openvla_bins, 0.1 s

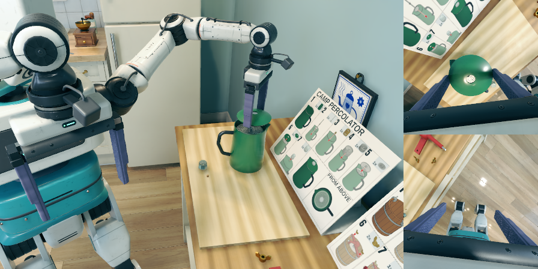R -201 100 514, -1 83 56, -78 34 -52, 128. L 174 -65 981, -1 83 55, -48 48 -73, 113. Camera 725, 1 -83 -56

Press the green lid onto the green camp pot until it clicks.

128 128 128 128 128 128 255 127 126 133 128 128 128 206
